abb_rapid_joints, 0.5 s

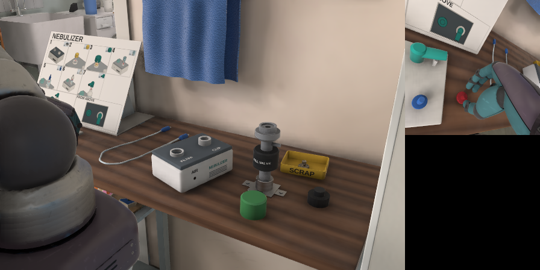R joints -75 63 -29 70 -15 49 96, 464 459 42, 0 -1 -100, 91 -42 0, 23, tips 15 28 124, 24 65 126, 7 66 125, -10 40 66, -22 39 60. Torso joints 677. Base. Camera -189 -396 489, 78 47 -41, 51 -86 -1
MoveAbsJ [-75.1,63.0,-28.8,69.7,-15.3,49.3,96.4], vmax, fine, tool0;
g_MoveTo 22.7;
Set_thumb [14.8,27.6,124.3];
Set_index [23.6,64.7,125.7];
Set_middle [6.6,65.7,125.3];
Set_ring [-9.9,40.2,65.7];
Set_little [-21.6,39.1,59.9];
Set_torso [677.4];
Set_base [0.0,0.0,0.0];

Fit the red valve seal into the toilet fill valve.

MoveAbsJ [-75.3,65.2,-28.7,69.6,-15.1,47.7,97.8], vmax, fine, tool0;
g_MoveTo 5.6;
Set_thumb [14.9,35.1,124.4];
Set_index [23.7,53.2,125.8];
Set_middle [6.6,56.0,125.4];
Set_ring [-9.9,40.2,65.8];
Set_little [-21.4,39.1,59.9];
Set_base [-0.2,-0.1,0.0];
